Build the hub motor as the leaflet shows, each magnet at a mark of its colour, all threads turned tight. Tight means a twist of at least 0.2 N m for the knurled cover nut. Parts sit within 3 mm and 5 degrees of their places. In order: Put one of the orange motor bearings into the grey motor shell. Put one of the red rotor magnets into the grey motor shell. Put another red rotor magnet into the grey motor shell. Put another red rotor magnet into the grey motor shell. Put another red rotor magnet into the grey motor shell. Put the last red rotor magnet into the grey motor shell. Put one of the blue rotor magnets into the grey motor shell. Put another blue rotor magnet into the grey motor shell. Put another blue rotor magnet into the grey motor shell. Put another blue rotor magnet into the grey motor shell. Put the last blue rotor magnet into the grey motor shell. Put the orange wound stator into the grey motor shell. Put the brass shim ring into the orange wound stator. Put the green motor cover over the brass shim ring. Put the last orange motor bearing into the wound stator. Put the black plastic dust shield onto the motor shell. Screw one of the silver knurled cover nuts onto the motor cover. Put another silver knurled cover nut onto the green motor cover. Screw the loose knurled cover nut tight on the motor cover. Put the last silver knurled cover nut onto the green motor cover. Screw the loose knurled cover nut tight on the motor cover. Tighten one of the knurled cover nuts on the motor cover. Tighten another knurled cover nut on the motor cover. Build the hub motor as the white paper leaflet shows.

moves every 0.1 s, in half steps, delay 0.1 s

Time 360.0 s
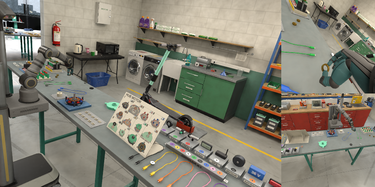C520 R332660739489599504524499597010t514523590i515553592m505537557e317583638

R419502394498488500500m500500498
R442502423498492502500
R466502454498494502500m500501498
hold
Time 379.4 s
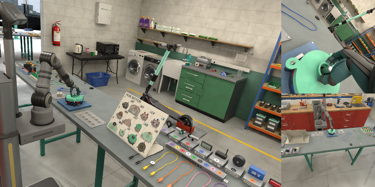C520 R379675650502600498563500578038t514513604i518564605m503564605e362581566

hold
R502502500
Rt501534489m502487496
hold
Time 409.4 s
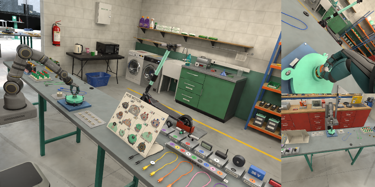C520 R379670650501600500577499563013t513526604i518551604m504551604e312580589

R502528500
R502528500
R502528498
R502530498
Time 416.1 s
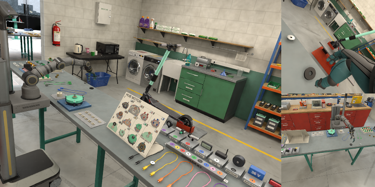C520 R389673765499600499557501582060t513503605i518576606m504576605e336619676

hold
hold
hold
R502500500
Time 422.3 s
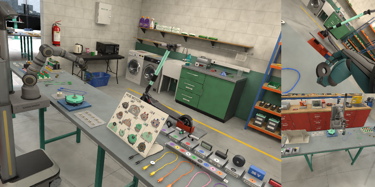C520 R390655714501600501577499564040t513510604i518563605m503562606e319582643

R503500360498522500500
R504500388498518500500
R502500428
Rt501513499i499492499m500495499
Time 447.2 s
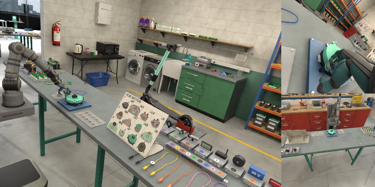C520 R356679655500600500599500511034t513508592i513572593m506536562e284581612

Ri499500500
Ri500498499
hold
R498498494
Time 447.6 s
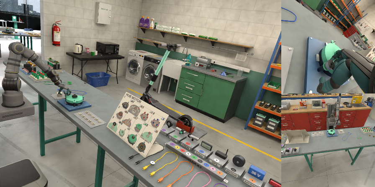C520 R356679655500600500599500511034t513508592i512572593m506536562e284581612

R491498480
R478498469i500499500
R458500468
R443502481i500496500
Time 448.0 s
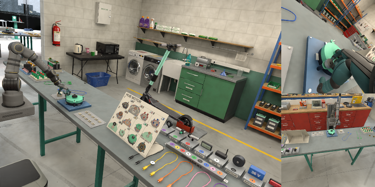C520 R355678652500600500599500510035t513508592i513574593m506536562e284579607

R440502505i501494499
R448502529i501492499
R478500545
R505502550i501496500
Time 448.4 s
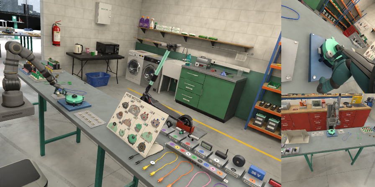C520 R347679652500600500600500510033t513508592i513570592m506536562e283578604

R536504542
R555506523i500502501
R560508495
R552508471i499506502
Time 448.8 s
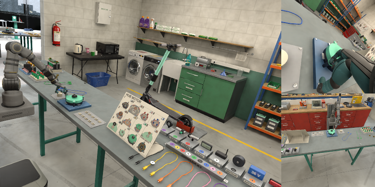C520 R350678658501600500599499511030t513508592i514563591m506536562e282581612

R529506449i498508502
R499502446i498508502
R469502448i498507501
R445502471i498500500
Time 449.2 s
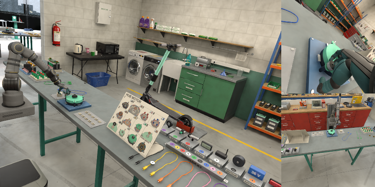C520 R355679653500600500599500511036t513508592i514576593m506536562e283579608

R440504501i498495500
R449502527500500500500i500490500
R478502543i501491500
R503500554i501491499
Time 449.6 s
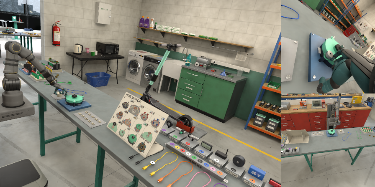C520 R347679651500600500600500509035t513508592i512575593m506536562e282579604

R536504544
R555506523i500499500
R562506495
R554506471i499505502
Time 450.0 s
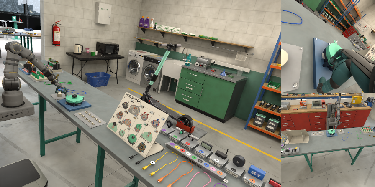C520 R350678658501600500599499511029t513508592i514563591m506536562e281581612

R531506450i498508502
R499502444i498508502
R467502446i497506501
R444504469i497500500
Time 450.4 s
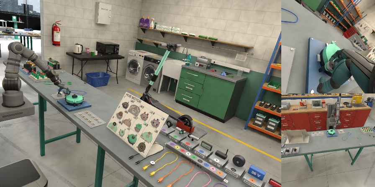C520 R355679653501600500599499511036t513508592i513575593m506536562e283580609

R438504503i499495500
R448502529i500492500
R476500547i500492499
R505500554
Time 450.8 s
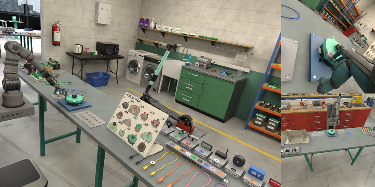C520 R347679651501600500600499509034t513508592i512573593m506536562e281579605

R538504546i500497499
R559506523
R564506495i499502501
R554506469
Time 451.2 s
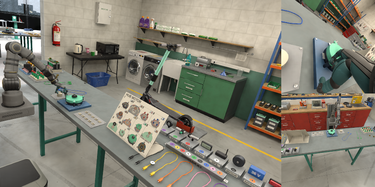C520 R350679658501600500599499511030t513508592i513565591m506536562e281581613

R529504449i498506502
R497500444
R465500448i498503500
R443502471i498499500
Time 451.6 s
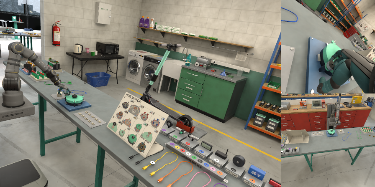C520 R355679653500600500599499511036t513508592i513575593m506536562e282580609

R436502501i499495499
R446502529i500492499
R476500547i501492499
R507502552i500495500
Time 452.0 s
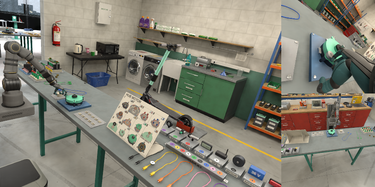C520 R346679652500600500600500510034t513508592i512572592m506536562e280579606

R540504542
R563506525
R580506496i499502501
R583504474i499505501
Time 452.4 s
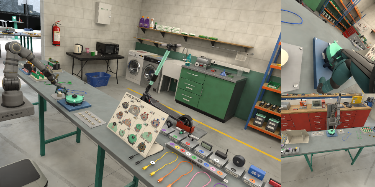C520 R350679658501600500599499511030t513508592i513564591m506536562e281582614

R564500469i499506501
R537498478i499505501
Ri500502500
hold
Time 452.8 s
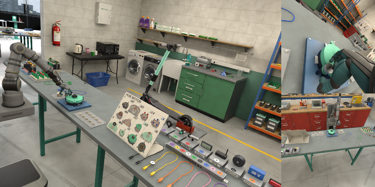C520 R360679655500600500599500510033t513508592i512571593m506536562e285582615

hold
R502500498
hold
hold
R502500498
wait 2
R502476500t500504499i501496499
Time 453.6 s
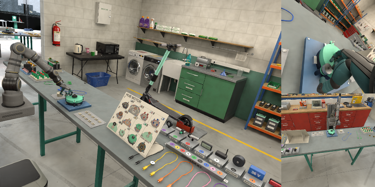C520 R360679654500600500599500510033t513508592i513571593m506536562e285582615

R502450500t500506499i501495499
R502418500t500505499
R500402498i500499499
R500404498t500503499i500497499
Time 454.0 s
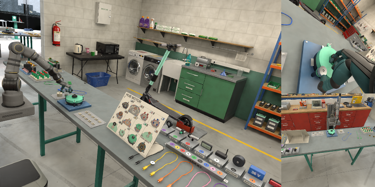C520 R360670655500600500599500511026t513513591i513566592m506536562e287579605

R502418498t500501500i500498500
R502444496t500501500i500497500
Ri500500501
hold
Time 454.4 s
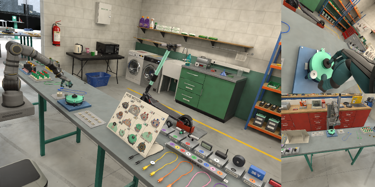C520 R360659654500600500599500511023t513514591i513564591m506536562e291577594

Ri500501500
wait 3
R502500502
hold
R502500504
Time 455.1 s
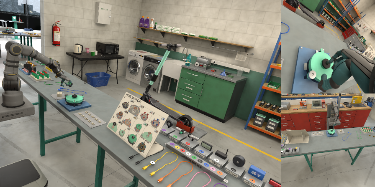C520 R360659654500600500599500510023t513515591i513565591m506536562e291577593

hold
hold
hold
hold
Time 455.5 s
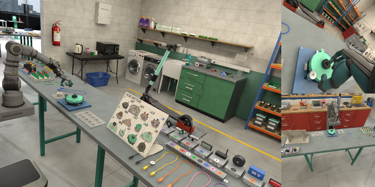C520 R360659655500600500599500510023t513515591i513565591m506536562e291577594

B503502500
B512507500
B525515500
B539522500
B548528499
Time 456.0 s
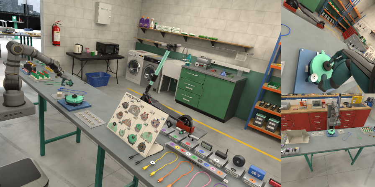C520 R361659661500600500599500510023t513515591i513565591m506536562e293577604

B554531499
B555532499
B552530500
B545526500
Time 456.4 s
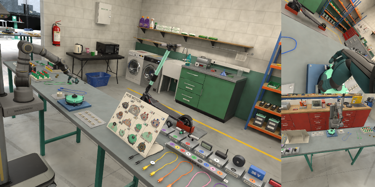C520 R367659685500600500599500510023t513515591i513565591m506536562e299577628

B534520500
B521512499
hold
hold
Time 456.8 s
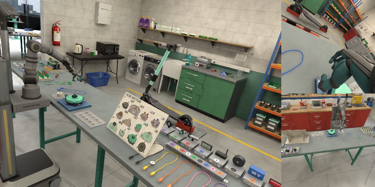C520 R371659700500600500599500510023t513515591i513565591m506536562e301577639

hold
hold
hold
R501500526506498500500
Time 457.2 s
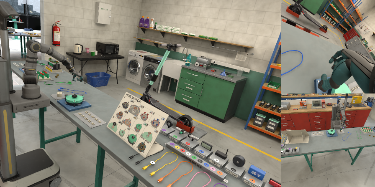C520 R371659699500600500599500510023t513515591i513565591m506536562e301577638

R499500556512496501500
R495500596520492503500
R493500628526490503500
R492500648530488506500
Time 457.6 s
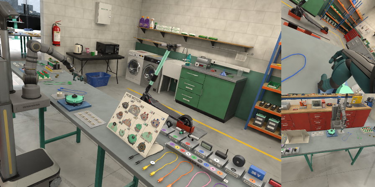C520 R370659707499600506599500512023t513515591i513565591m506536562e297578648

R492502658532488506500
R494504660534488506500
R492504662534488506500
R492504662534488506500
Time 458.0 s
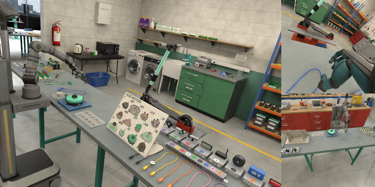C520 R369659731496598521598500518023t513515591i513565591m506536562e297583662

R492502662534488508500
R492502662536488508500
R494502662536488510500
R494504662536486510500
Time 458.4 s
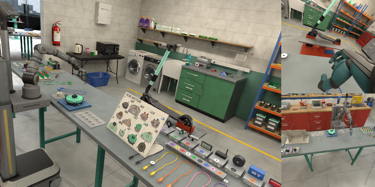C520 R367659756491593537597500524023t513515591i513565591m506536562e302591673

R494508660534486510500
R494528652532488510500
R493554640530490510500
R494590612526492507500
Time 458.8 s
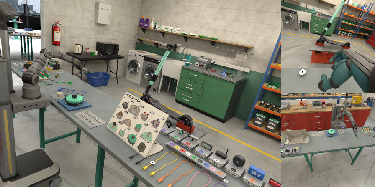C520 R366661780483585550595500531023t513515591i513565591m506536562e309603684

R498616580520494505500
R500618544
R501602520
R500566506
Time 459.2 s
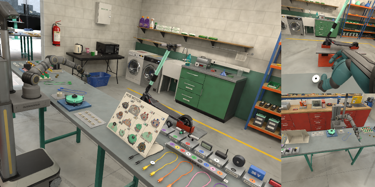C520 R365677793479579557594500534023t513515591i513565591m506536562e314617691

R500536500
hold
hold
hold
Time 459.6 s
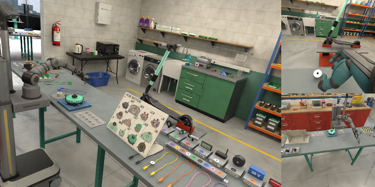C520 R365683793479579558594500534023t513515591i513565591m506536562e315619692

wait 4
R502496498
hold
hold
R500498498
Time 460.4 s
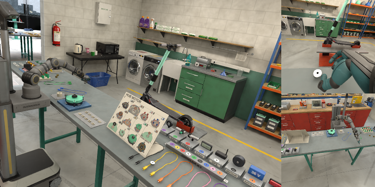C520 R365683793479579558594500534023t513515591i513565591m506536562e315619692

hold
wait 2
R497516510
R493534522
R490550532
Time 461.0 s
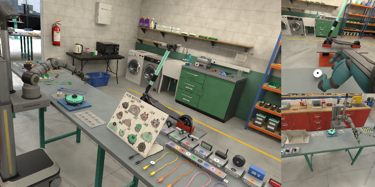C520 R364685794479579558594500534023t513515591i513565591m506536562e315621692

R488552533
R490548530
R491540524
R493526516
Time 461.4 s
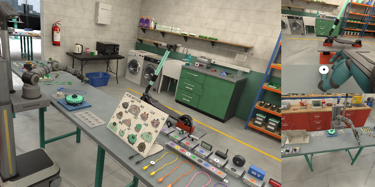C520 R363693799479579558594500534023t513515591i513565591m506536562e314631695

hold
R500506502
hold
hold
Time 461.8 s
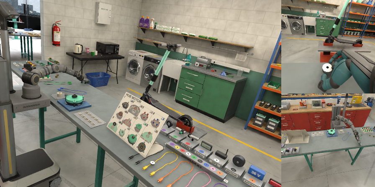C520 R362695800479579558594500534023t513515591i513565591m506536562e314634696

hold
R502498500
R502498502
hold
hold
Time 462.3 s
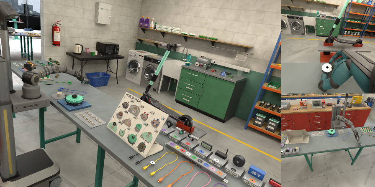C520 R362695800479579558594500534023t513515591i513565591m506536562e314635696

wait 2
Rt500502500i500497500
Rt501504500i501495500
R500500498500500502500t501504500
Ri501495500
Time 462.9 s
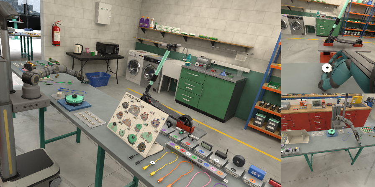C520 R362695801479579558594500534021t513516591i514562591m506536562e314635696

Rt500502500i500495500
Rt500502500i500495500
Rt500503500i500495500
Rt500503500i500497500
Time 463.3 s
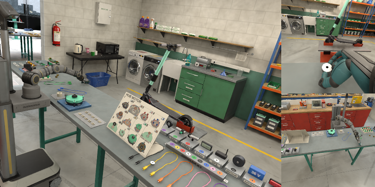C520 R362695801479579558594501534014t514520591i514556592m506536562e315635696

Rt500501499i500498499
Rt500503498i501496498m500500498
Rt500505498i501494497m500500497
R500496498t501505498
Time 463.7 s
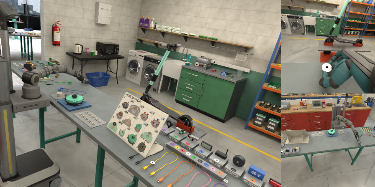C520 R362695801479579558594501534012t514521590i515555591m506536560e315635696

R502490498t501507498i501492497m500500497
R502468500m500500497
R502440500
R502410500i502491496m500500497
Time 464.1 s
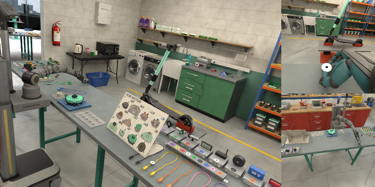C520 R362692801479579558594501534012t514521591i514555592m506536557e315633695

R500390498
R502378496m500500498
R503374490t500507497m500501498
R510380470500498500500
